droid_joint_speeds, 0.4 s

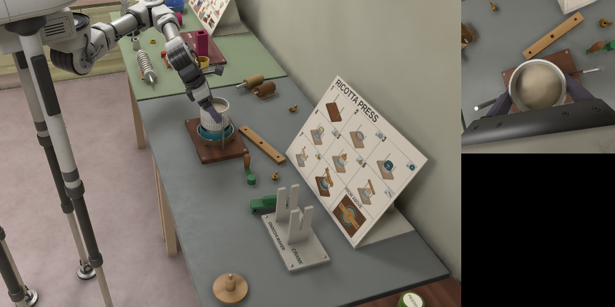R joints -29 92 88 137 114 89 -88, 587 -247 119, 42 -16 -89, -36 -93 0, 93. Torso joints 682. Base. Camera -62 -1362 989, 42 65 -63, 85 -53 0

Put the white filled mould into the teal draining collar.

[0.00, -0.04, 0.11, 0.00, 0.11, -0.04, -0.02, 0.19, 0.000, 0.000, 0.000, 0.000]
